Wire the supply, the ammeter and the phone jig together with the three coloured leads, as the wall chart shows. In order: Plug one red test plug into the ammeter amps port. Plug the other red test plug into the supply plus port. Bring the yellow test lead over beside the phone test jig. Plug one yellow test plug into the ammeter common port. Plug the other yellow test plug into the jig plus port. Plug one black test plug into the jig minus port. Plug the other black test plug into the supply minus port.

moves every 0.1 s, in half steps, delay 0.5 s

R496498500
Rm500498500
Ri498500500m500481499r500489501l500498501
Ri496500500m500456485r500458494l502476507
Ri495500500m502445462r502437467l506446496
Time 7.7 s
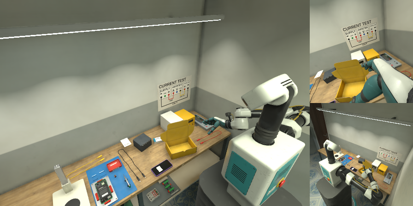C530 R583674466421562502499496600096t515488623i521606624m504606625r487607622l472604602e696627428

Rm502460457r503450448l507440468
Ri498500500m502483470l505462455
Rl501489465
Rm500499494l500500486
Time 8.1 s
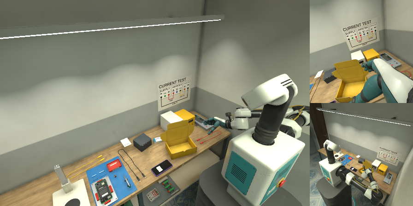C530 R583674466421562502499496600096t515488623i520606624m504593625r487599622l472602603e696627428

Rm500500495r500501495l500501494
R494498499
R493498496497500501500
R490500489492500505500
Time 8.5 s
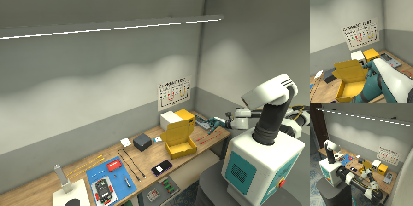C530 R583674466421562502499496600071t515488623i516605624m506543579r490539571l479538566e696627428

R489502484486500508500
R484502476482500510500
R481500470476500513500
R478500463471500517500
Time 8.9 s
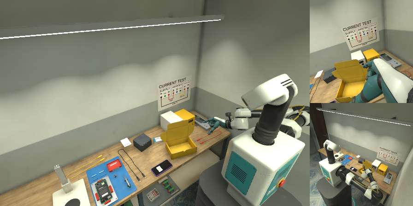C530 R582674466421562502499496600072t515488623i515606624m506544574r490540566l478539560e696627428

R477498460465500519500
R473494456460500523500
R471486452456500527500
R470480449452502529500
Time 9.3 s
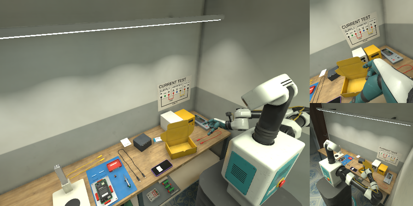C530 R580674461417556495499508600072t515488623i515606624m506544574r490540566l479539560e696629427

R471472452448504532500
R470466454443506536500
R471458459439506538500
R472452465436508540500
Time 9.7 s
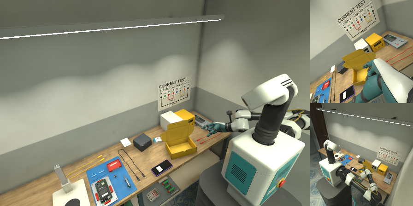C530 R576673452410539482496533594072t515488623i515606624m506543574r490540566l479539560e696634426

R477444477435510542500
R481440486431514545500
R487436499428516545500
R494436510428516545500
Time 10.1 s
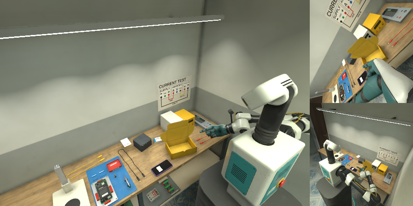C530 R571665442403508477488565575072t515488623i515606624m506543574r490540566l479539560e696639423

R500438523425518546500
R506446536424522545500
R513454548423524547500
R520466556423526547500
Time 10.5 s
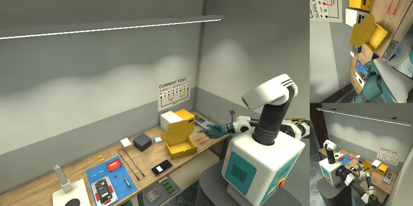C530 R568653440405472491470586541072t515488623i515606624m506543574r490540566l479539560e696645420

R526480565422528544500
R533496569423528542500
R536512571421528541500
R539528571422530539500
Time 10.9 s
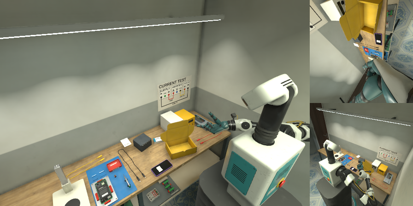C530 R570641449419448526446584501072t515488623i515606624m506543574r490540566l479539560e697649416

R541540567424530536500
R543552561428530534500
R542564551429528532500
R541570541431528528500
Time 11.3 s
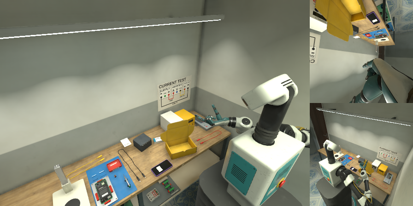C530 R579640464443453567422557474072t515488623i515606624m506543574r490540566l479539560e696656410

R537576532432526527500e493526465
R533578522436524524500e494526468
R528580512442522523500e493522470
R523578505446522519500e494518471
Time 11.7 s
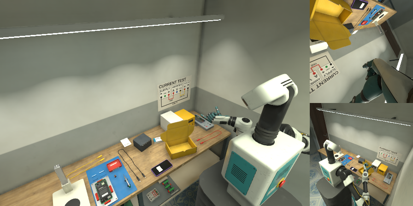C530 R588649476464479591408526470072t515488623i515606624m506543574r490540566l479539560e696660405

R520572498450520517500e495514478
R515564495454516514500e495510481
R511558490459514513500e496506484
R507552488466512510500e497506482
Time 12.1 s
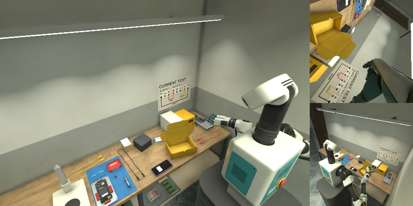C530 R597668482482521596402495483072t515488623i515606624m506543574r490540566l479539560e694666398

R506546487470510507500e497506489
R502534489475508506500
R500524493481506505500
R499516495489504503500
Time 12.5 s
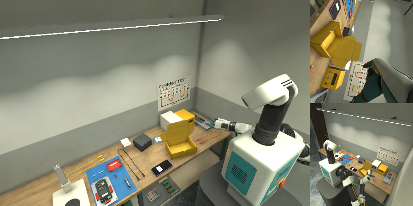C530 R602683481489549586402481498072t515488623i515606624m506543574r490540566l479539560e693668393

R498508496495502501500
hold
hold
R495498501
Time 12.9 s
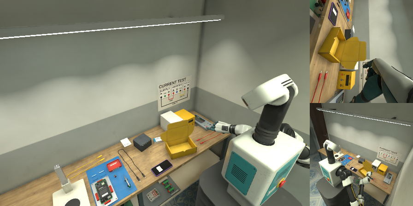C530 R603691478491563577403477508072t515488623i515606624m506543574r490540566l479539560e692670391

hold
hold
B506506508
B517517521
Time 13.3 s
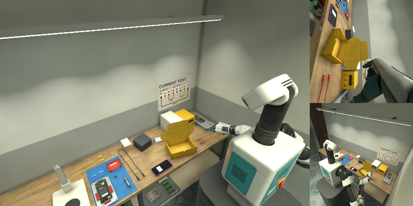C530 R604693478491565576403476509072t515488623i515606624m506543574r490540566l479539560e692670390

B527528535
B533535542
B532534541
B524525531
B512513517
hold
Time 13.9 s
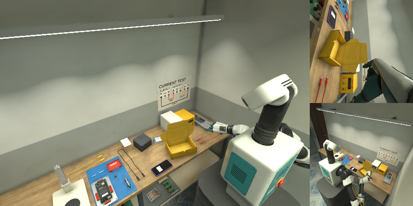C530 R592692480487565575403476504072t515488623i515606624m506543574r490540566l479539560e682670398

hold
hold
hold
hold
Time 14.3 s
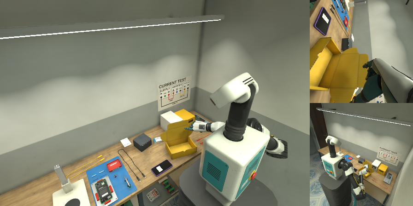C530 R561693484481565573403477496072t515488623i515606624m506543574r490540566l479539560e664670409

hold
hold
hold
hold
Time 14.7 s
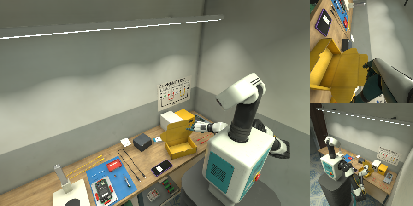C530 R566693483480565574403476495072t515488623i515606624m506543574r490540566l479539560e665670409

R497504501498498499500t500510502i500490502
R496510500496498495500t500512501i500489501
R496522502490496489500t500513501i500487500
R497532505485494486500t500509497i500489492
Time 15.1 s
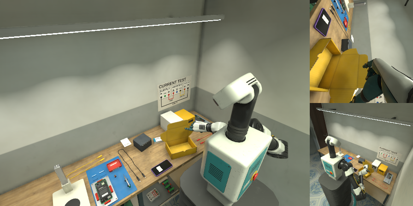C530 R564693483481565574403476495072t515488623i515606624m506543574r490540566l479539560e665670409

R501548510481490481500t500510492i500487485
R504558512477486479500t501513483i501489484
R505566515473484479500i501490490
R505568519472484481500t500510490i500497496
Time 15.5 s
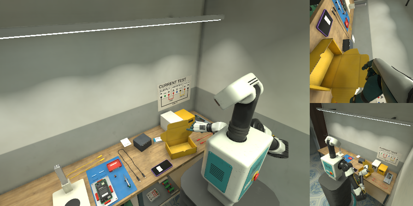C530 R565695483481568571402479495054t515500625i515593625m506543574r490540566l479539560e664670410

R503570525471482482500t499503496i500495499
R505568531470480484500t500504499
R503560534473480486500i500498500
R503550534477484488500t501508498i501493498m500500498r500500498l501501498
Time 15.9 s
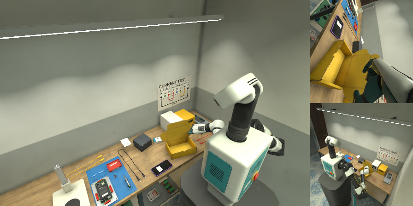C530 R566705484485578561401489490032t517514613i516578609m506543574r490540566l479539560e663670414

R500534523484488492500t500501500i500498500m501500500r500500499l500501500
R501520514489492495500t500506499i501492498m500500498r500500498l500501498
Rt500498501i499503501m500500501r500500501l500500501
R499500502
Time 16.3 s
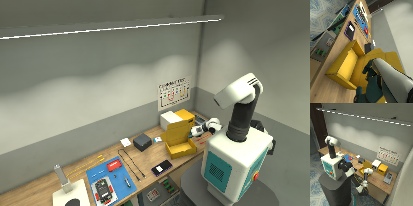C530 R568719489489590543402498478023t516520606i517572607m506543574r490540566l479539560e655675421

hold
hold
hold
hold
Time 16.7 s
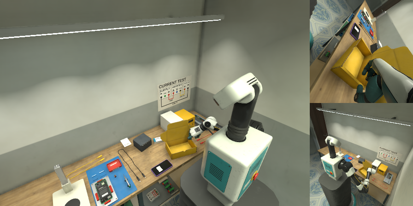C530 R568726494490594533404500471015t516525606i517567606m506543573r490540565l479540558e645680426

hold
R497494498
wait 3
R497504498
R495514497
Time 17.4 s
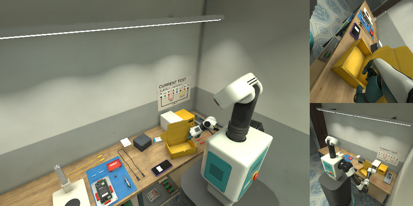C530 R568726494490594533404500471020t516522606i517571607m506543574r490540566l479539560e645680426

R493526496
R491534495
R493534496
R498530496
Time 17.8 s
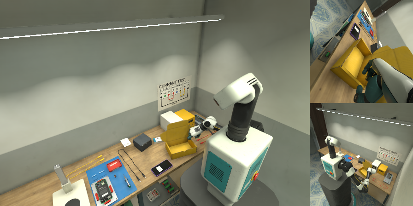C530 R568726494490594533404500471020t516522606i517571607m506543574r490540566l479539560e645680426

R499522497
R499516497
R498508499
hold
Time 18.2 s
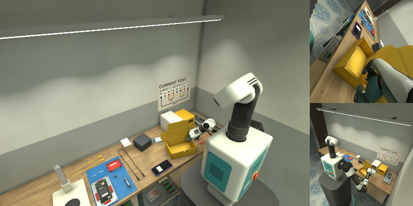C530 R567733493490594533404500471020t516522606i517571607m506543574r490540566l479539560e641685423

hold
hold
Rt501505500i501495500
hold
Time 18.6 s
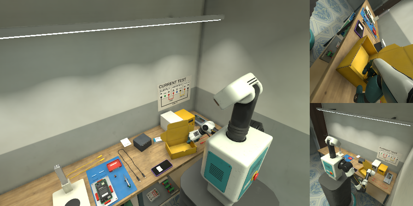C530 R567737493490594533404500471020t516522606i517571607m506543574r490540566l479539560e639686422

Ri501495500
Rt500502500i500495501
hold
Rt500502500i500495500
Rt500503500i501494500
Rt500503500i501494500
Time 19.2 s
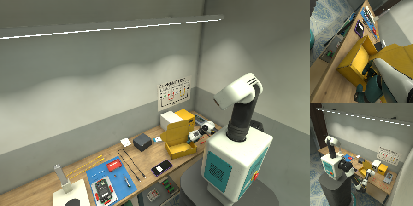C530 R567737493490594533404500471014t517526607i518567607m506543574r490540566l479539560e639686422

Rt500504500i501495500
Ri500494500
Rt500504500i500494500
Rt500504499i500499499
